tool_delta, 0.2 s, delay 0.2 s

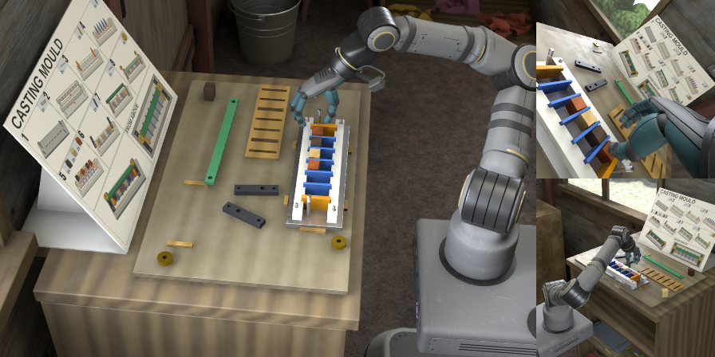R 81 1012 1232, -2 100 -1, -100 -2 -9, 34, tips 13 16 104, 20 63 105, 6 63 106. Base. Camera 1112, -1 69 73, 100 1 0

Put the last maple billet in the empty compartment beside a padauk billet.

R418489500501500462499t500500500i500500500m500500500 B500500500
